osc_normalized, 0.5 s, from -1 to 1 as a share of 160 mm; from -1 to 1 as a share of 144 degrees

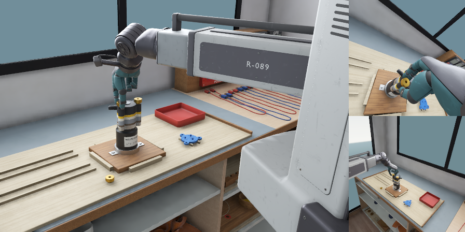R 594 348 200, -1 1 -100, 100 -3 -1, 25, tips 14 27 122, 23 66 122, 6 69 123, -7 28 65, -17 31 57. Base. Camera -399 533 572, 87 -31 -38, -32 -95 3

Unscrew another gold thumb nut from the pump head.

[0.010, -0.005, 0.010, 0.000, -0.005, -0.442, 0.42, 0.000, 0.000, 0.000, 0.007, 0.011, 0.002, 0.000, 0.000, 0.000, -0.004, 0.012, 0.050, -0.006, 0.007, 0.063, 0.000, 0.000, 0.000]
